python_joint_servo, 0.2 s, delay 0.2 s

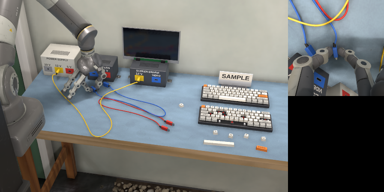R joints -15 50 -29 105 -131 -39 17, 598 -82 847, 4 -3 -100, -71 71 -5, 9, tips 0 -19 177, 30 126 155, 0 13 181, -30 127 155. Torso joints 814. Camera -733 -653 1822, 79 20 -58, 24 -97 0
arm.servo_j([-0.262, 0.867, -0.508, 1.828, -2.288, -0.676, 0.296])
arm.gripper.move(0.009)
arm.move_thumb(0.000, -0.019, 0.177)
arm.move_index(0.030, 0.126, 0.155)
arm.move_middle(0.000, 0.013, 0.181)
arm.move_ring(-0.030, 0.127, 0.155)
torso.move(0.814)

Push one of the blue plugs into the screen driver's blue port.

arm.servo_j([-0.373, 0.858, -0.549, 1.893, -2.233, -0.653, 0.505])
arm.gripper.move(0.000)
arm.move_thumb(0.000, -0.015, 0.174)
arm.move_middle(0.000, 0.004, 0.180)
arm.move_ring(-0.030, 0.126, 0.155)
